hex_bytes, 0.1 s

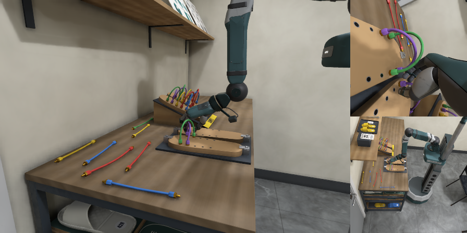R 65 258 814, -23 86 45, -97 -19 -14, 23, tips 15 28 124, 24 64 125, 6 67 125. Base. Camera 307, 0 25 97, 100 -1 0

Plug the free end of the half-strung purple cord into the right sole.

800800800800800800BE88008008008087F28018047ED7FF800800800
